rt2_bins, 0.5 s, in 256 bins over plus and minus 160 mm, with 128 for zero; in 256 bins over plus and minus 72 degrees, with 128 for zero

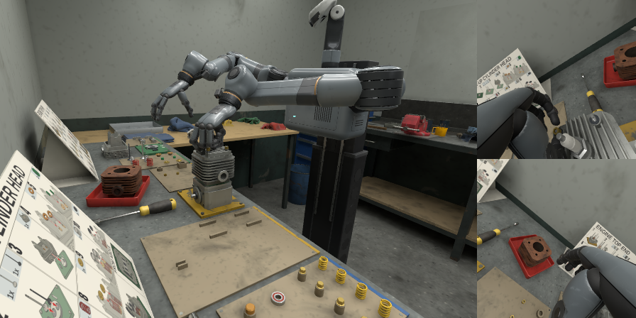R 526 -329 232, -2 0 -100, 99 -10 -2, 96, tips 17 -21 118, 30 113 120, 6 114 121, -19 114 117. L 577 -16 178, 0 -1 -100, -99 -14 0, 7, tips 17 -30 108, 25 -63 109, 6 -44 75, -13 -40 66. Base. Camera 977 583 379, -62 -73 -29, -77 64 4

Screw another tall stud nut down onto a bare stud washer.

0 128 128 128 128 128 128 0 128 128 128 128 128 128 128 128 128 128 128 128 128 128 128 128 128 128 255 128 126 127 128 133 128 128 128 128 128 128 128 128 128 128
